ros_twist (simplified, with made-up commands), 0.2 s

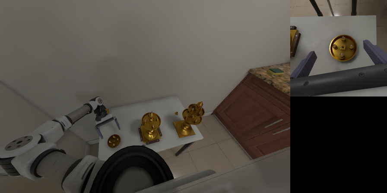R 556 145 92, -67 -21 -71, -29 96 -1, 109. Base. Head -14 48. Camera 246 -19 746, 65 -16 -74, -25 -97 0

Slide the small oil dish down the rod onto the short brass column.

twist: {linear: {x: -0.005, y: 0.018, z: -0.093}, angular: {x: -0.03, y: 0.00, z: 0.03}}
gripper: {position: 0.109}
cmd_vel: {linear: {x: 0.000, y: 0.000}, angular: {z: 0.00}}
head: {pan: 0.00, tilt: 0.00}
